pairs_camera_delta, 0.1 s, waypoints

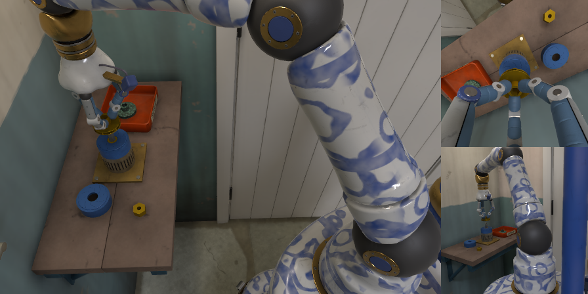R -220 -59 658, 1 63 78, -84 42 -33, 11, tips 0 -13 146, 12 7 146, -12 7 146. Base. Camera 632, 1 -62 -78

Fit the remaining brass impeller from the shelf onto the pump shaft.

position x=-1 y=+0 z=+0 rotation rx=+0.3 ry=-0.1 rz=+0.4 grip=-11 thumb thumb_x=+0 thumb_y=+11 thumb_z=-6 index index_x=-16 index_y=-9 index_z=-9 middle middle_x=+16 middle_y=-9 middle_z=-9 | base forward=+1 left=-1 turn_left=+0.0
